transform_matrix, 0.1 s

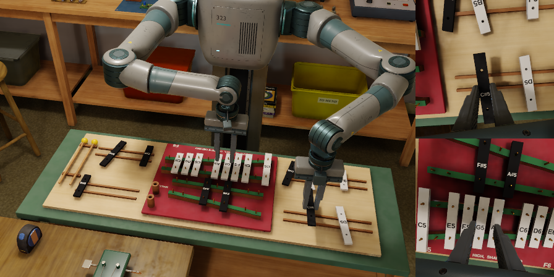R 536 26 909, 1 0 -100, 0 -100 0, 35. L 683 305 899, 0 0 -100, -7 100 0, 21. Base. Camera 1650 160 1909, -76 -13 -64, -18 98 1
right matrix: 1.000 0.001 0.007 0.536 0.001 -1.000 -0.004 0.026 0.007 0.004 -1.000 0.909; gripper: 0.035
left matrix: -0.997 -0.074 -0.001 0.683 -0.074 0.997 -0.004 0.305 0.001 -0.004 -1.000 0.899; gripper: 0.021
base: 0.000 0.000 0.000

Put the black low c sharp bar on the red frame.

right matrix: 1.000 0.000 0.006 0.551 0.000 -1.000 -0.003 -0.018 0.006 0.003 -1.000 0.911
left matrix: -0.922 -0.387 -0.001 0.683 -0.387 0.922 -0.005 0.288 0.003 -0.005 -1.000 0.917; gripper: 0.000
